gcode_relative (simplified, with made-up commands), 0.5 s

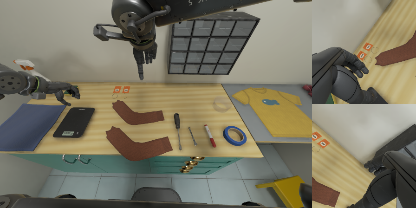R 471 59 1297, 0 0 -100, 100 0 0, 81, tips 13 -10 103, 18 89 104, 3 90 105, -11 90 102, -24 88 86. L 451 379 1147, 0 0 -100, -95 31 0, 32, tips 13 -18 104, 18 -62 105, 3 -63 105, -10 -62 102, -23 -65 92. Base. Head 2 49. Camera 131 5 1501, 66 2 -75, 3 -100 0

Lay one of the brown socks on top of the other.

T2 G91 G1 X24.0 Y-18.7 Z-55.4 A0.3 B0.1 C-8.0 S22.2
T2 M100 (thumb) 0.1 -3.2 -0.3
T2 M100 (index) 0.0 3.7 -0.7
T2 M100 (middle) 0.1 3.8 0.2
T2 M100 (ring) 0.0 1.6 0.1
T2 M100 (little) 0.4 4.5 -0.5
